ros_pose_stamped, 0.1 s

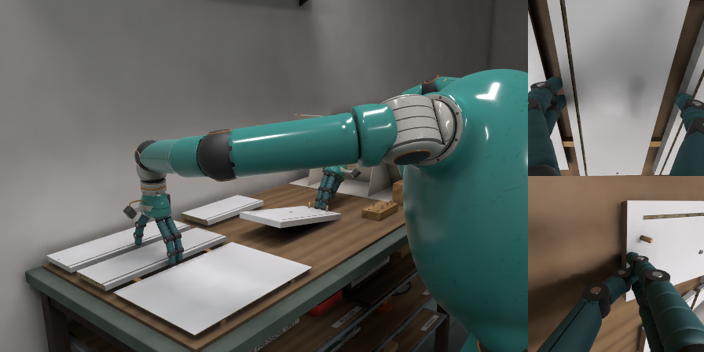R 539 -132 35, -5 54 -84, -12 83 55, 0, tips 0 22 140, 12 20 157, -12 22 158. L 595 431 37, 4 0 -100, 99 11 4, 126, tips 0 79 141, 12 -70 146, -12 -67 146. Base. Camera -387 979 480, 71 -66 -24, -68 -73 -3
right_pose: {position: {x: 0.5392, y: -0.1325, z: 0.0354}, orientation: {x: 0.066, y: -0.956, z: -0.285, w: 0.008}}
right_gripper: {position: 0.0000}
right_thumb: {thumb_x: 0.0000, thumb_y: 0.0217, thumb_z: 0.1403}
right_index: {index_x: 0.0115, index_y: 0.0205, index_z: 0.1569}
right_middle: {middle_x: -0.0115, middle_y: 0.0221, middle_z: 0.1576}
left_pose: {position: {x: 0.5951, y: 0.4307, z: 0.0370}, orientation: {x: 0.669, y: 0.743, z: 0.012, w: 0.014}}
left_gripper: {position: 0.1261}
left_thumb: {thumb_x: 0.0000, thumb_y: 0.0794, thumb_z: 0.1412}
left_index: {index_x: 0.0115, index_y: -0.0696, index_z: 0.1463}
left_middle: {middle_x: -0.0115, middle_y: -0.0669, middle_z: 0.1464}
base: {forward: 0.0000, left: 0.0000, turn_left: 0.000}

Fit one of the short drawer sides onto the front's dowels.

right_pose: {position: {x: 0.5387, y: -0.1326, z: 0.0296}, orientation: {x: 0.067, y: -0.958, z: -0.277, w: 0.010}}
right_thumb: {thumb_x: 0.0000, thumb_y: 0.0307, thumb_z: 0.1323}
right_index: {index_x: 0.0115, index_y: 0.0155, index_z: 0.1569}
right_middle: {middle_x: -0.0115, middle_y: 0.0146, middle_z: 0.1568}
left_pose: {position: {x: 0.5916, y: 0.4308, z: 0.0286}, orientation: {x: 0.669, y: 0.744, z: -0.006, w: -0.003}}
left_gripper: {position: 0.1157}
left_thumb: {thumb_x: 0.0000, thumb_y: 0.0667, thumb_z: 0.1456}
left_index: {index_x: 0.0115, index_y: -0.0700, index_z: 0.1464}
left_middle: {middle_x: -0.0115, middle_y: -0.0687, middle_z: 0.1466}
base: {forward: -0.0001, left: -0.0002, turn_left: 0.000}
